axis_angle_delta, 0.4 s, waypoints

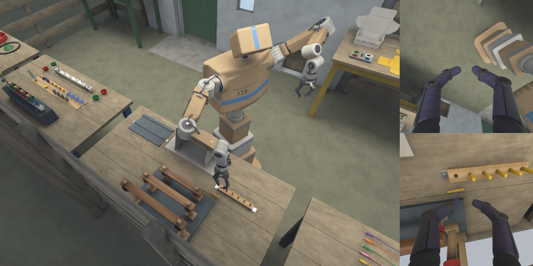R 422 -456 967, 21 -13 -97, 95 27 17, 22, tips 0 -20 146, 0 19 146. L 307 261 1204, 2 4 -100, -53 -85 -5, 20, tips 0 19 146, 0 -18 147. Base. Camera 851 -834 2200, -53 32 -79, 55 83 -4

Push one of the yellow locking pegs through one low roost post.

right position: -0.8 -1.7 -2.4; rotation: 0.26 0.10 -0.96 26.4; gripper: 2.2; thumb: 0.0 0.0 0.0; index: 0.0 0.0 0.0
left position: 0.0 0.0 0.0; rotation: -0.75 0.67 0.04 0.1; gripper: 2.1; thumb: 0.0 0.0 0.0; index: 0.0 0.0 0.0
base: 0.0 0.0 0.0
